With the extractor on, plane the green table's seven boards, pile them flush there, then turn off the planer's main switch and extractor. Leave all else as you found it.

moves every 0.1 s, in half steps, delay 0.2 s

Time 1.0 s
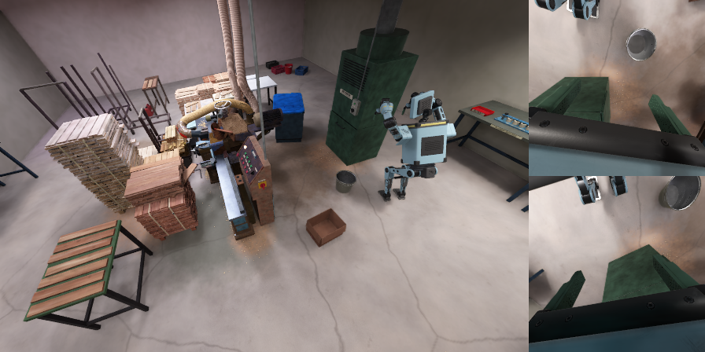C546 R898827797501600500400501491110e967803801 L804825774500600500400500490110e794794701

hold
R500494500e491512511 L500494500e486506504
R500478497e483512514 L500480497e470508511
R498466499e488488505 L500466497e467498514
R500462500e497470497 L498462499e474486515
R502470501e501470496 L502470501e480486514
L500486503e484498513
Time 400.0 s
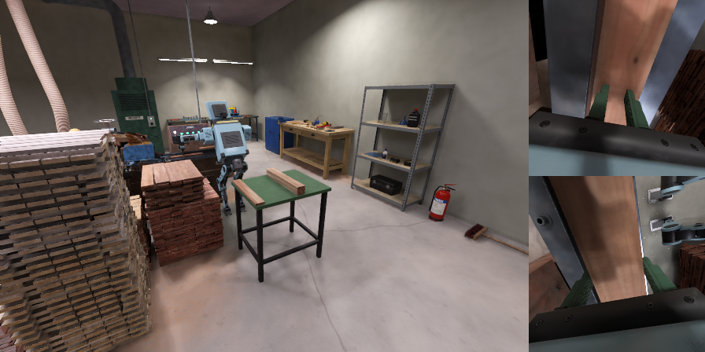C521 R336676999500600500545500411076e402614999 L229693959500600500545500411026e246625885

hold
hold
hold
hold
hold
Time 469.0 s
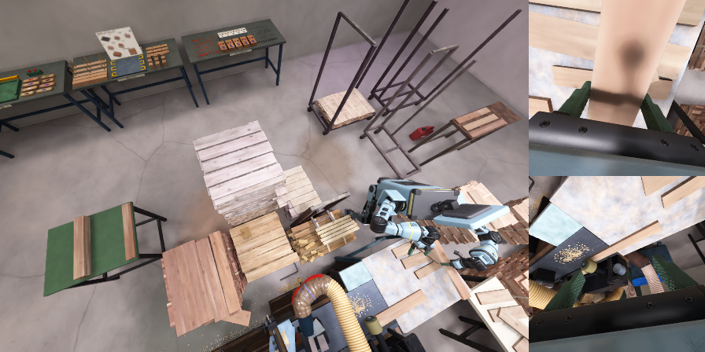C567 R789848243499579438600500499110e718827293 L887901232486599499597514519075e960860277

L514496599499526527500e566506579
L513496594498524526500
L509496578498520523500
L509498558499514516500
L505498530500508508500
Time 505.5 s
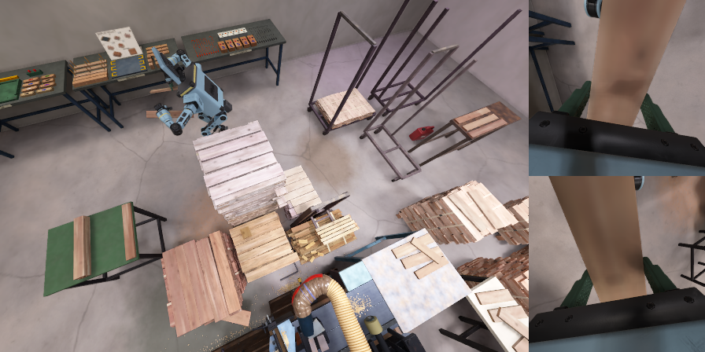C567 R223901706510591460522458412076e247855796 L238901605498591542504542409075e286863523

B572525516
B570525515
B570525515
B569525515
B567524515
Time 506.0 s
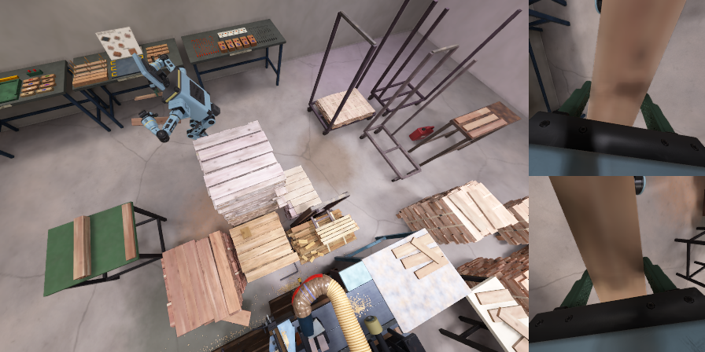C567 R185901681513591460527458413076e204855771 L206901581496591542509542410075e259863501

B566524514
B565523514
B563522514
B561522514
B560521513
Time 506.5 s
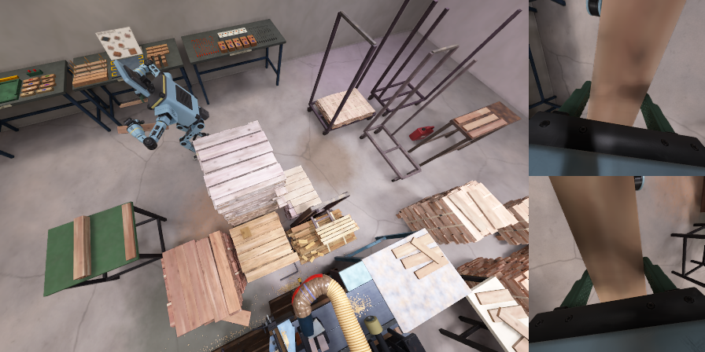C567 R151901655515591461532458415076e165855746 L177901556493591542514542410075e235863480

B558521512
B556520512
B554519512
B551518511
B549517511
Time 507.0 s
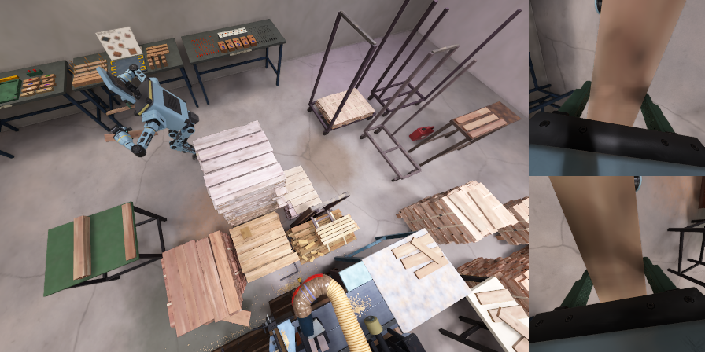C567 R123901630517591462536458416076e133855723 L153901533491591541518542411075e215863460

B546516510
B543515510
B541515509
B538514508
B535512507
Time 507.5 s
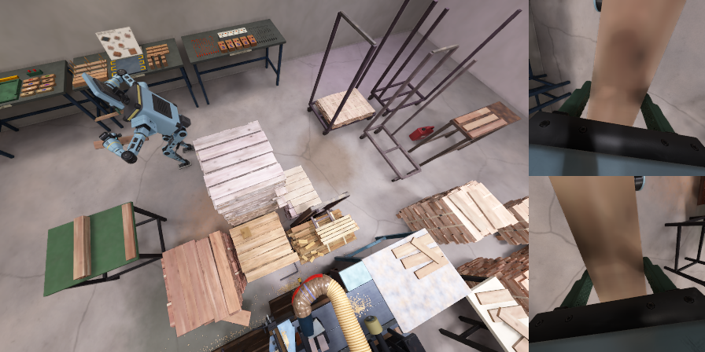C567 R101901610518591462539458418076e108855704 L135901514490591541522542412075e200863444

B532511507
B529510507
B526509506
B523508505
B520507504
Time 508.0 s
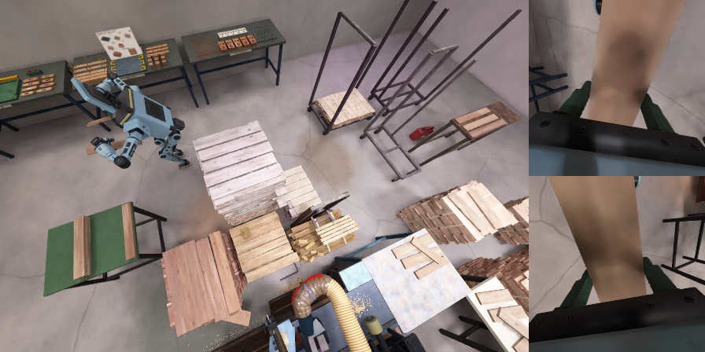C567 R086901595519591463541458419076e091855690 L123901500489591541524542413075e190863432

B516506503
B513504503
B510503502
B506502501
B503501501
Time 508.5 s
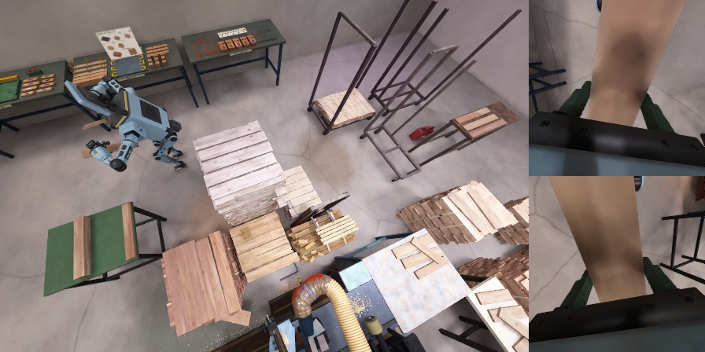C567 R078901587520591463542458419076e083855683 L116901493488591541525542413075e185863427

hold
hold
hold
hold
hold
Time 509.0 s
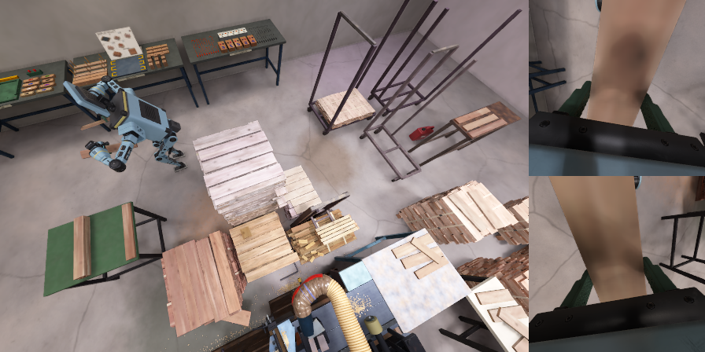C567 R077901587520591463542458420076e082855682 L116901492488591540526542413075e185863426

hold
hold
hold
hold
B502499502
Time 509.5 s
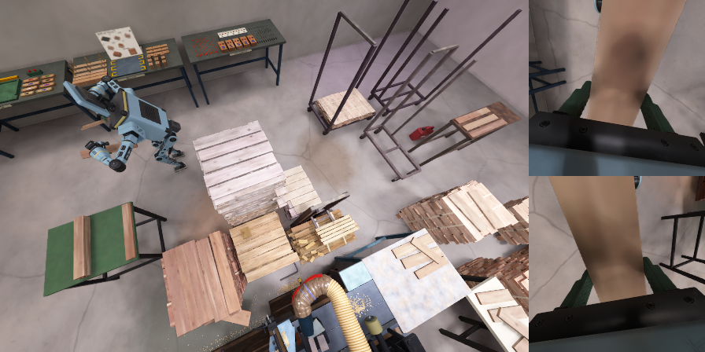C567 R077901587520591463542458420076e082855682 L116901492488591540526542413075e185863426

B506498506
B511498511
B517497517
B522495522
B527494526
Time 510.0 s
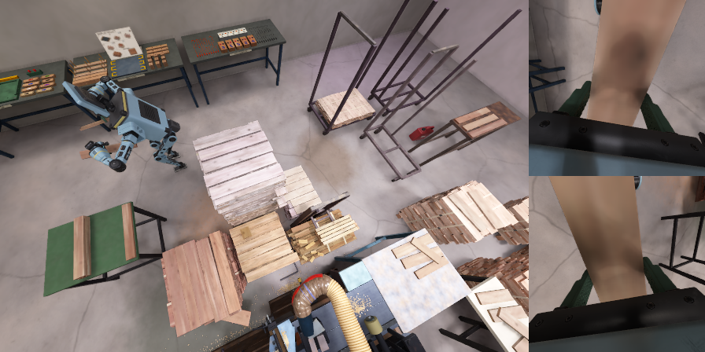C567 R074901584520591464544458421076e075855678 L114900490487591540528542414075e185863425

B531493530
B536492535
B540492540
B545491544
B548491547
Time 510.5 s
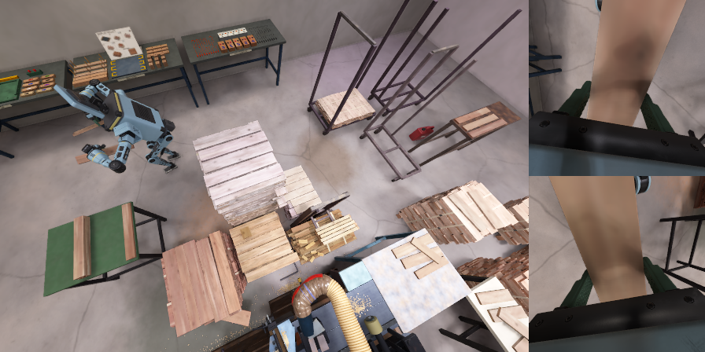C567 R057901568524591466553458426076e045855660 L108900479483591538537542417075e185863423

B552490551
B556490554
B559489558
B562489560
B565488563
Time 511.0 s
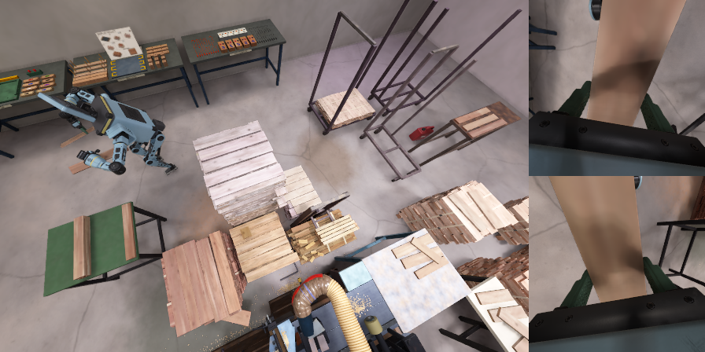C567 R033901537530591471566458437076e003855624 L100900459476591534552542426075e187863418

B567488565
B569488567
B570488569
B572487571
B573487572
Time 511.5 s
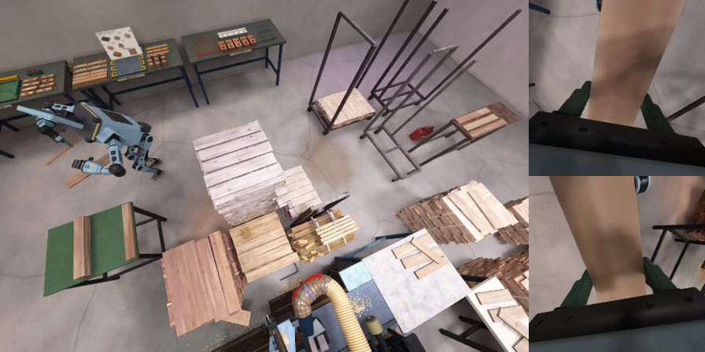C567 R012901491536591480579458455076e000855568 L095900432468591528568542441075e189863413

B574487571
B574488572
B574488573
B573488572
B573487571
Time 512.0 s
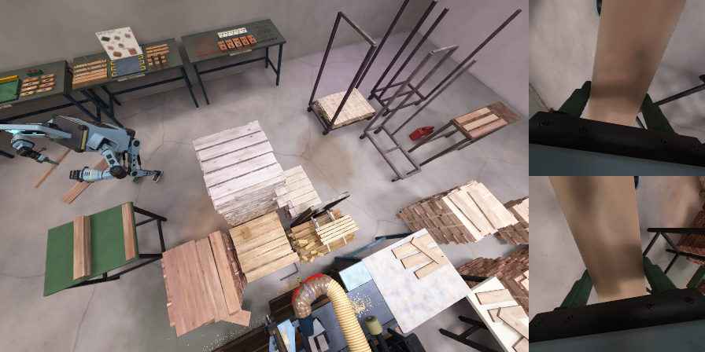C567 R002901436541591490588458478076e000855496 L098901402462591518582542461075e194863409

B572487570
B571487569
B568488567
B567488565
B564489563
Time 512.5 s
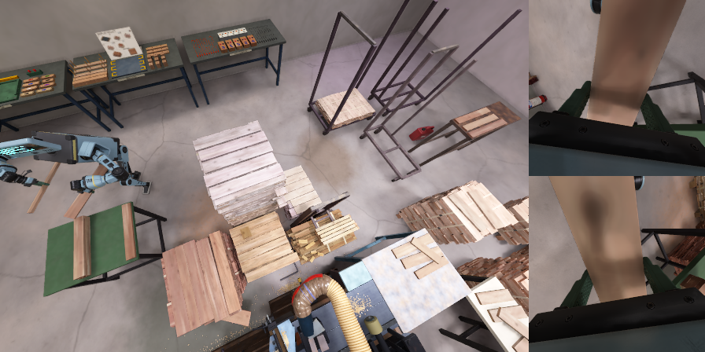C567 R007901382542591501591458502076e000855422 L109901374459591507589542484075e199863406

B562489560
B558489557
B555489554
B551490550
B548491547
